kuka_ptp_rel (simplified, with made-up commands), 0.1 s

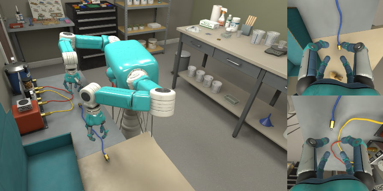R joints 107 19 -72 92 99 -98 120, 376 32 116, 6 -13 -99, 91 -41 11, 44, tips 0 -29 123, 29 0 123, 0 29 123, -29 0 123. L joints 76 111 -64 135 -77 89 -92, 303 431 110, -1 14 -99, -70 -71 -9, 44, tips 0 29 123, 29 0 123, 0 -29 123, -29 0 123. Torso joints 317. Base. Camera 352 1062 768, -32 -75 -58, -93 35 5

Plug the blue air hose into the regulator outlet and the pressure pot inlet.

R: PTP_REL {A1 0.04, A2 -1.22, A3 -0.21, A4 -0.56, A5 0.14, A6 0.41, A7 2.91}
R: GRIP(44.1)
L: PTP_REL {A1 -1.28, A2 2.62, A3 -1.21, A4 -0.32, A5 -0.24, A6 -1.82, A7 -0.92}
L: GRIP(45.1)
